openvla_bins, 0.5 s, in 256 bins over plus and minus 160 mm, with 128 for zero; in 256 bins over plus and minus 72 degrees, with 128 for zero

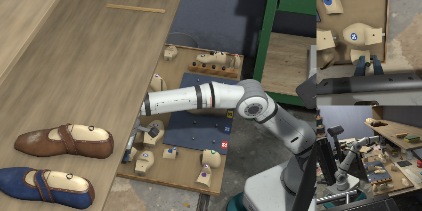R -104 162 1599, -6 71 71, -21 68 -70, 17. Base. Camera 1293, 0 -72 -70

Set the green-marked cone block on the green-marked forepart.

193 75 154 136 97 117 1 128 128 128
